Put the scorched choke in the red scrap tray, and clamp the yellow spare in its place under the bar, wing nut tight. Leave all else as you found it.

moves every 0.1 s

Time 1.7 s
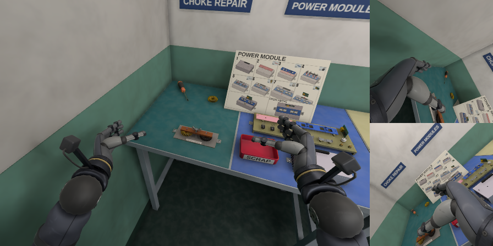C541 R558580338442511581580493559096t515488623i521606624m504606625r487607622l472604602e581633228 L458588348562509578577479440096t515512623i521394624m504394625r487393622l472396602e411630245

hold
B503500495
B512500483
B523499467
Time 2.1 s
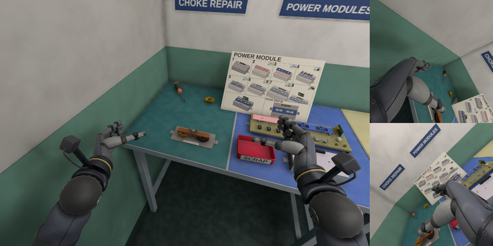C540 R558580338442511581580493559096t515488623i521606624m504606625r487607622l472604602e581633229 L458588348562508578577479440096t515512623i521394624m504394625r487393622l472396602e411630246

R502502503 L502502504 B533499452
B541498442
L502500502 B546497434
B547497431
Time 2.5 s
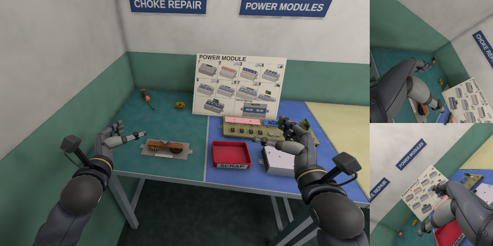C541 R558580338442511581580493559096t515488623i521606624m504606625r487607622l472604602e581632227 L459588348562509578577479440096t515512623i521394624m504394625r487393622l472396602e412630245

R502500500 B545497436
B541498443
B534498452
R499499498 B524499465
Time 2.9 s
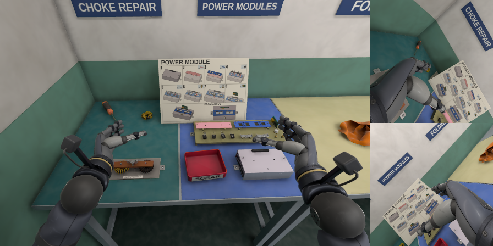C541 R558580337442511580580494559096t515488623i521606624m504606625r487607622l472604602e581632226 L458589348562509578577479440096t515512623i521394624m504394625r487393622l472396602e411630241

R499499498 L499499497 B513499482
hold
R497498498
R498499499 L498499498
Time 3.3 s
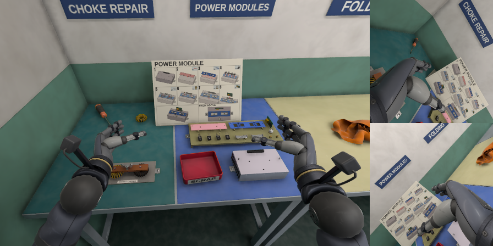C541 R558580338442511581580493559096t515488623i521606624m504606625r487607622l472604602e581633228 L458588348562508578577479440096t515512623i521394624m504394625r487393622l472396602e411630245

hold
R501501501
hold
hold
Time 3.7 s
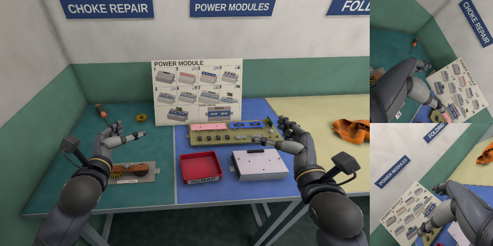C541 R558580338442511581580494559096t515488623i521606624m504606625r487607622l472604602e581633228 L458588348562509578577479440096t515512623i521394624m504394625r487393622l472396602e411630244

B500500500
Lt517491502i501493497m500497500
Lt548461497i502480490m500484497r499493498l499498499
Lt559431479i504471482m500471491r498479491l496494496
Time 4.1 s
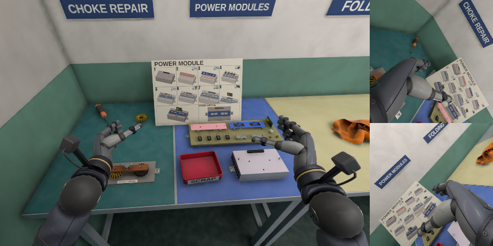C541 R558580338442511581580494559096t515488623i521606624m504606625r487607622l472604602e581633228 L458588348562509578577479440096t536501625i522388621m504388625r487392621l472395602e411630244

Lt537412459i505469476m500463482r497474486l492488490
Lt498421456i504481482m500471481r496473481l491486488
Lt481451471i502491490m501485489l492487487
Lt483480489i500497497m501494494r499494495l496495494
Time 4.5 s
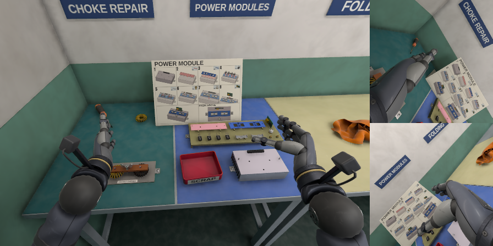C541 R558580338442511581580493559096t515488623i521606624m504606625r487607622l472604602e581633228 L458588348562509578577479440032t564401577i527360601m504348605r483358601l462380589e411630244

Lt494498501i496508508m500506505r500502502l498498497
Lt495511509i491538525m499544521r501523515l500507505
Lt488526512i491572527m500589504r504573513l505540514
Lt477538508i496579514m502594465r506594477l513573496
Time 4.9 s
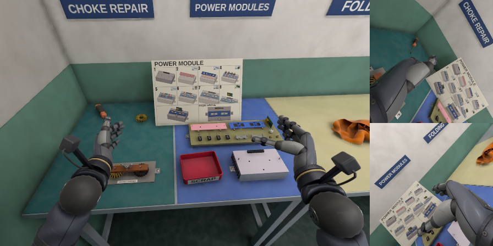C541 R558580338442511581580493559096t515488623i521606624m504606625r487607622l472604602e581633228 L458588348562509578577479440000t552416588i517414629m504421622r486411620l466407604e411630245

Lt467544495i499550501m502558448r506571450l515568465
Lt476532493i500520497r503527454l504538458
Lt485518496l505508475
Lt494504497i500503499r500500493l504500494
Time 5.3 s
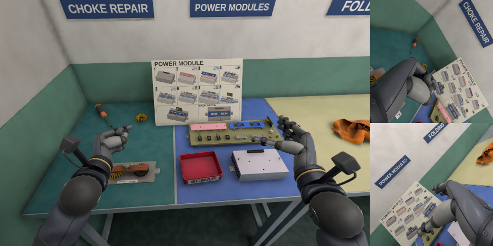C541 R558580338442511581580493559096t515488623i521606624m504606625r487607622l472604602e581633228 L458588348562509578577479440000t523454583i517448626m506456575r490460568l477462563e411630245

Lt497502498i500505499l502499496
L500501500500500501500
L501502500499502503500
L503505501498504505500e496498501
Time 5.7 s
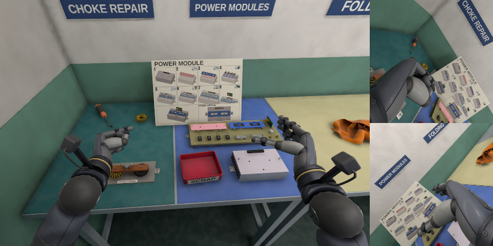C541 R558580338442511581580494559096t515488623i521606624m504606625r487607622l472604602e581633228 L458589348564511576577481439000t522456581i517453624m506456575r490460566l478461560e410629245

L504508502498505508500e497499501
L505510501497507511500e494497501
L505512501497509514500e490495502
L505514501497511516500e489494502
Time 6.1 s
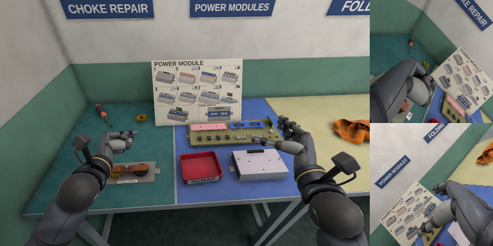C541 R558580338442511581580494559096t515488623i521606624m504606625r487607622l472604602e581632228 L461595348569526568572492431000t522456580i517453624m506456575r490460566l478461560e407628245

L505516500496513518500e487494503
L505517499496515520500e486492504
L504518498497516521500e484491503
L503518496498518522500e483490503
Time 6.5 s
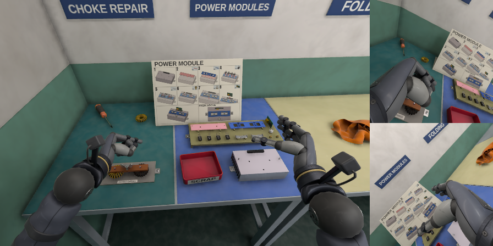C541 R558580338442511581580493559096t515488623i521606624m504606625r487607622l472604602e581633228 L463603347570551550554508416000t522456580i517453624m506456575r490460566l478461560e402625247

L502518495499519522500e483489503
L500516495500520522500e483488504
L497515495501521522500e482487504
L496513494502522521500e482486504
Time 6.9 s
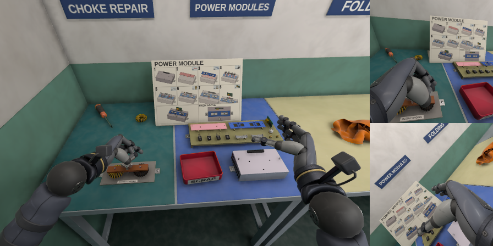C541 R558580338442511581580494559096t515488623i521606624m504606625r487607622l472604602e581633228 L462611344562573530521521404000t522456580i517453624m506456575r490460566l478461560e394619248

L494511493504523520500e483486503
L493508493505523519500e483485503
L492506494506522518500e484484504
L499500499500500499500
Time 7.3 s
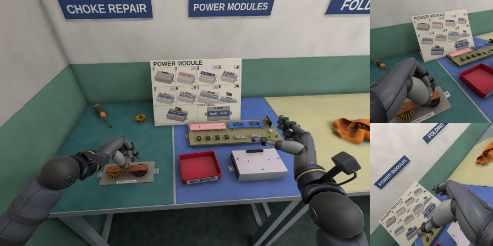C541 R558580338442511580580494559096t515488623i521606624m504606625r487607622l472604602e579633228 L460614342555581522499526403000t521456580i517453624m506456575r490460566l478461560e388616249

hold
hold
R497500500
hold
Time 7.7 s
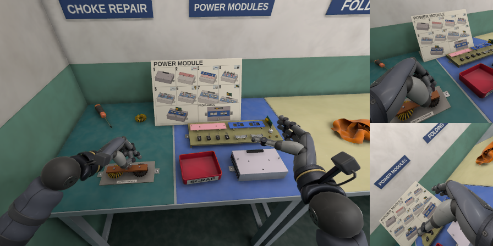C541 R558581338442511581580494559096t515488623i521606624m504606625r487607622l472604602e580633228 L461614342555581521499526403000t521456580i517453624m506456575r490460566l478461560e389616249

Le502503500
Le512511498
Le524519496
L501499500e531522496
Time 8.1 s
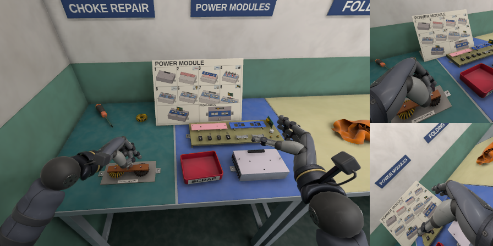C541 R558580338442511581580493559096t515488623i521606624m504606625r487607622l472604602e581633228 L461614342556580521500526403000t521456580i517453624m506456575r490460566l478461560e395620248

Le534522497
R501500499 Le535521498
Le537518500
L500500500e537516501
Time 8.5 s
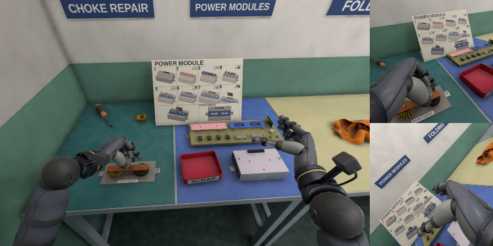C541 R558580338442511580580493559096t515488623i521606624m504606625r487607622l472604602e581633228 L461614342556580521500526403000t521456580i517453624m506456575r490460566l478461560e411629247

Le526510501
R500500501
L499500500
hold
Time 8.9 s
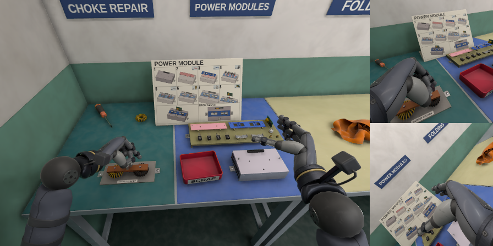C541 R558580338442511581580493559096t515488623i521606624m504606625r487607622l472604602e581633228 L461614342555580521500526403000t521456580i517453624m506456575r490460566l478461560e417632247

hold
L500499500501501502500
L499499499502502504500
L496498499503503506500
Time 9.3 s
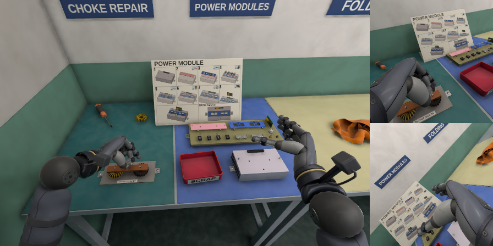C541 R558580338442511581580494559096t515488623i521606624m504606625r487607622l472604602e581633228 L461614341553582522497528404000t521456580i517453624m506456575r490460566l478461560e416631248

L495497499504504509500
L494496499505505512500
L493496498506505513500
L493496499506505514500
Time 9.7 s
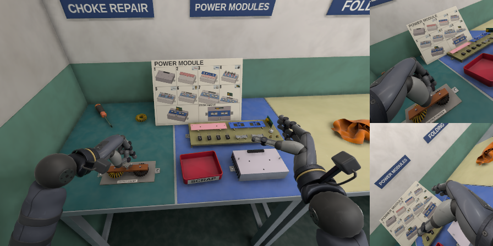C541 R558580338442511581580494559096t515488623i521606624m504606625r487607622l472604602e581633228 L457612341539589526484534407000t521456580i517453624m506456575r490460566l478461560e410628249

L493496499506506515500
L492496500507506514500
L492497500506506513500
L494497499505505512500
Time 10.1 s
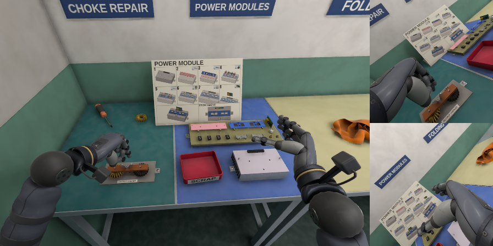C541 R558580338442511581580493559096t515488623i521606624m504606625r487607622l472604602e581633228 L453611341522592531469537413000t521456580i517453624m506456575r490460566l478461560e402625251

L496497498504504510500e494496500
L497498497503502506500e497498498
L499499497502501503500
L500500498
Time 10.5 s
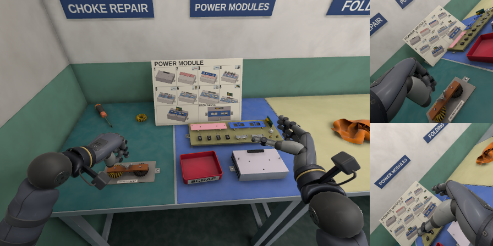C541 R558580338442511581580494559096t515488623i521606624m504606625r487607622l472604602e581633228 L452610340515593535463538415000t521456580i517453624m506456575r490460566l478461560e400623251

L500500499
L500500500500500500500
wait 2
Le514508500
Le528516500
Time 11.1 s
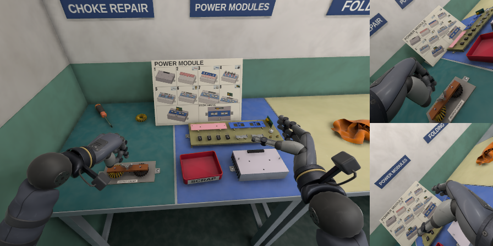C541 R558580338442511581580493559096t515488623i521606624m504606625r487607622l472604602e581633228 L452610340515592535463538415000t521456580i517453624m506456575r490460566l478461560e402625250

Le534517501
Le534515502
Le535514503
Le530510503
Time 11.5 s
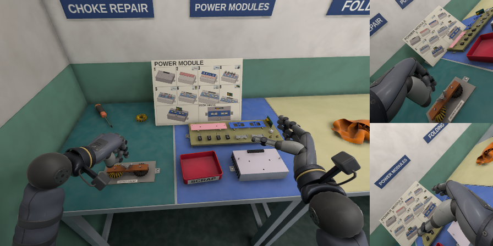C541 R558580338442511581580494559096t515488623i521606624m504606625r487607622l472604602e581633228 L452610340516592535463538415000t521456580i517453624m506456575r490460566l478461560e417631251

hold
hold
hold
L498503499500504500500
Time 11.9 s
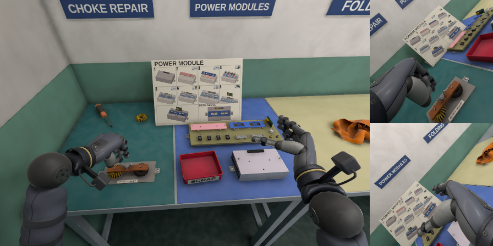C541 R558580338442511581580493559096t515488623i521606624m504606625r487607622l472604602e581633228 L452610340515592535463538415000t521456580i517453624m506456575r490460566l478461560e421632251

L497507499500508500500
L495512499500512500500
L494515499500515500500e485496494
L493516500500517500500e484495496
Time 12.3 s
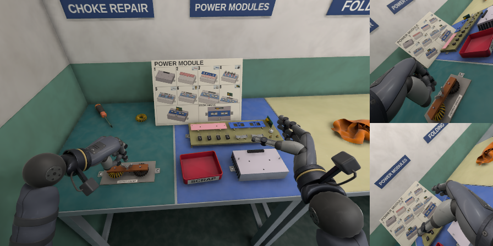C541 R558580338442511581580494559096t515488623i521606624m504606625r487607622l472604602e581633228 L450615340521593532449538423000t521456580i517453624m506456575r490460566l478461560e415631249

L493516500499517500500e483493498
L493516499499516500500
L495516499500515499500
L496516499500510499500
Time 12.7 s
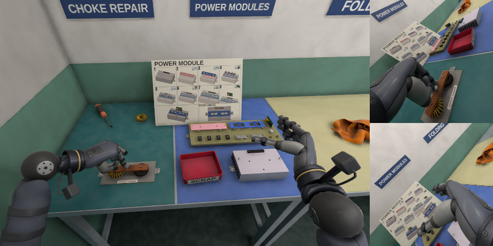C541 R558580338442511581580493559096t515488623i521606624m504606625r487607622l472604602e581633228 L448622339528593525432538438000t521456580i517453624m506456575r490460566l478461560e409628248

L498516500500505500500
L500513500
L501509500500501500500
L504504502
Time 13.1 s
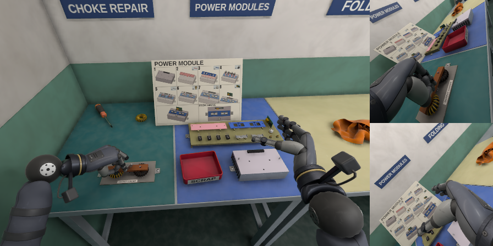C541 R558580338442511581580494559096t515488623i521606624m504606625r487607622l472604602e581633228 L448628339530593524429538441000t521456580i517453624m506456575r490460566l478461560e408628246

L507501505
L509500508
L508500510
L506501510
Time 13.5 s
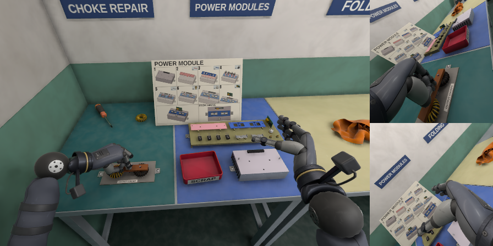C541 R558580338442511581580494559096t515488623i521606624m504606625r487607622l472604602e581633228 L451628342530593523428538441000t521456580i518454624m506456575r490460566l478461560e410629250

L503501511
L500501510i500498501
L497500510
L493500509i499496501
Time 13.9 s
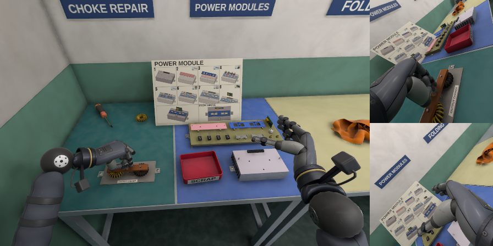C541 R558580338442511581580493559096t515488623i521606624m504606625r487607622l472604602e581633228 L452628346530593523428538441000t521456580i518456623m506456575r490460566l478461560e410628253

L489500507i499495502
L484500506i499495502
L481499504i499498501e495498501
L479499497i499499500e494498495
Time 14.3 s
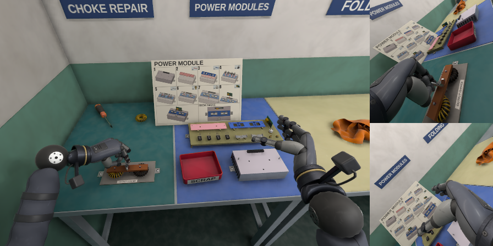C541 R558580338442511581580494559096t515488623i521606624m504606625r487607622l472604602e581633228 L446628348530593524428538441000t521456580i517449625m506456575r490460566l478461560e408627255

L480500489e493499488
L489500483i500501500
L501499481i501506498
L512499484i501507498
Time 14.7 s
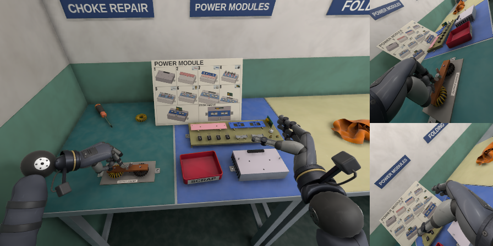C541 R558580338442511580580494559096t515488623i521606624m504606625r487607622l472604602e581633228 L441628343530592524429538441000t521456580i516446626m506456575r490460566l478461560e407627248

L521500490i501507498
L525500499
L524499508i500502499
L515499515i499497501
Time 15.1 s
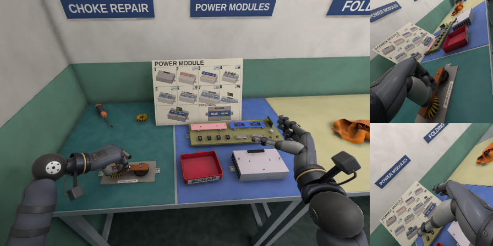C541 R558580338442511581580493559096t515488623i521606624m504606625r487607622l472604602e581633228 L450628342529593524428538441000t521456580i518458622m506456575r490460566l478461560e410629249

R501500500 L505500519
L493500519i498491504
L482499515i498492503
L475499505i499493502e493496501
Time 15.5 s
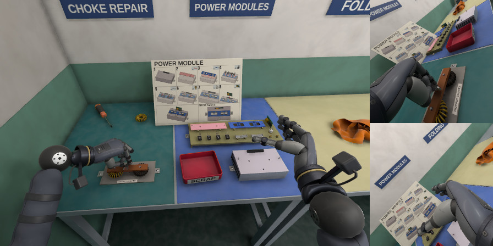C541 R558580338442511581580494559096t515488623i521606624m504606625r487607622l472604602e581633228 L448628348530593523428538441000t521456580i517452625m506456575r490460566l478461560e409627255

L474500496
R499500500 L481500488
L490500483i500499500
L503500482i500501500
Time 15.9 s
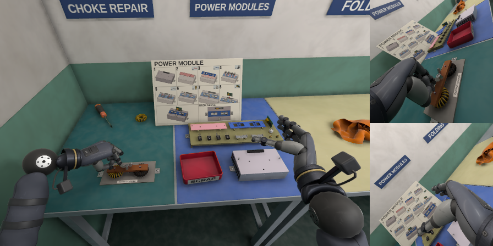C541 R558580338442511581580494559096t515488623i521606624m504606625r487607622l472604602e581633228 L441628344530593524429538441000t521456580i517450625m506456575r490460566l478461560e406627250

L514500485i500499500
L523499493i500499500
L525499502
L520500511i499495502
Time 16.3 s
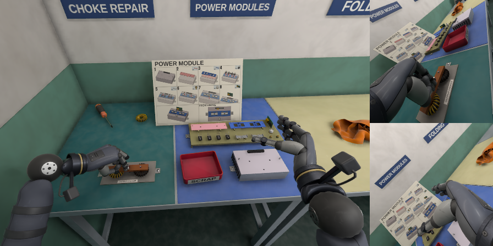C541 R558580338442511581580493559096t515488623i521606624m504606625r487607622l472604602e581633228 L449628341529593524429538441000t521456580i518454624m506456575r490460566l478461560e409628248

L512500516
L506500513i499494502
hold
L499499502i500499500
